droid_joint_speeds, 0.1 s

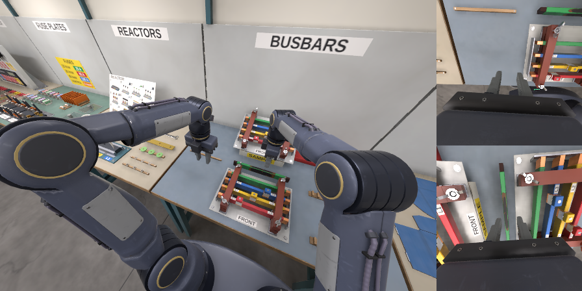R joints -41 49 -26 68 1 75 111, 529 -9 108, -1 0 -100, -100 -2 1, 33. L joints -17 5 -9 103 -19 75 10, 385 239 170, 1 -1 -100, -6 -100 1, 33. Torso joints 453. Base. Camera 48 34 617, 67 28 -69, 39 -92 0

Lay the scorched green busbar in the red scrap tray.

[0.05, 0.20, 0.04, -0.01, 0.04, -0.19, 0.02, 0.70, 0.00, -0.07, -0.01, 0.08, -0.01, -0.06, 0.12, 0.70, 0.000, 0.000, 0.000, 0.00]
